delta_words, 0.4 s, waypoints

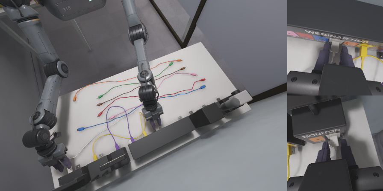R -367 718 -108, 25 75 -61, -92 -1 -39, 27. L 80 723 93, 26 77 -58, -91 -1 -42, 27. Base. Camera 794, 1 94 34, 100 -2 0

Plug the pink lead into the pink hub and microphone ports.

R left 39 up 9 away 59 tipaway 1 cw 28 L left 22 up 14 away 89 ccw 14 B500500500
